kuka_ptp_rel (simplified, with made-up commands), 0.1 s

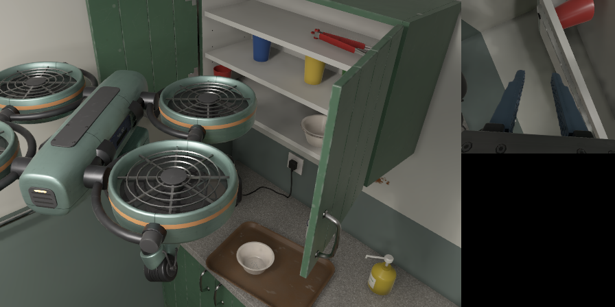R joints -51 -25 63 136 162 31 -26, 512 -164 424, 95 -28 13, -24 -40 89, 38. Torso joints 778. Camera -838 -437 1320, 81 12 -57, 16 -99 2

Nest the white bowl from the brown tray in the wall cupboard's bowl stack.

PTP_REL {A1 3.79, A2 -5.15, A3 -2.97, A4 -1.10, A5 -4.95, A6 -5.19, A7 5.21}
SET_torso({t1 1.4})
